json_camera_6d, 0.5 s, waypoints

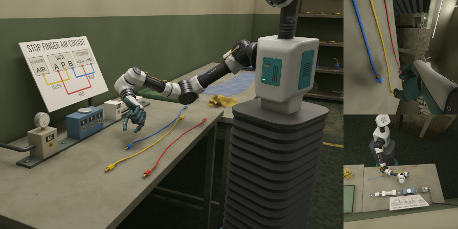R -167 58 1313, -30 84 -46, 93 16 -32, 20, tips 15 22 124, 16 70 125, 6 44 75, -10 40 67, -21 39 59. Base. Camera 557, 3 -95 -31
{"arm": {"position": [-0.167, 0.058, 1.313], "rotation": [0.194, 0.524, 0.829, 0.934, 0.159, -0.319], "gripper": 0.020, "thumb": [0.015, 0.022, 0.124], "index": [0.016, 0.070, 0.125], "middle": [0.006, 0.044, 0.075], "ring": [-0.010, 0.040, 0.067], "little": [-0.021, 0.039, 0.059]}, "base": [0.000, 0.000, 0.000]}

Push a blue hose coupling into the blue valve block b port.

{"arm": {"position": [-0.169, 0.075, 1.319], "rotation": [0.206, 0.525, 0.826, 0.928, 0.162, -0.334], "gripper": 0.011, "thumb": [0.015, 0.027, 0.123], "index": [0.015, 0.066, 0.124], "middle": [0.006, 0.044, 0.073], "ring": [-0.010, 0.040, 0.066], "little": [-0.021, 0.040, 0.059]}, "base": [0.000, 0.000, 0.000]}
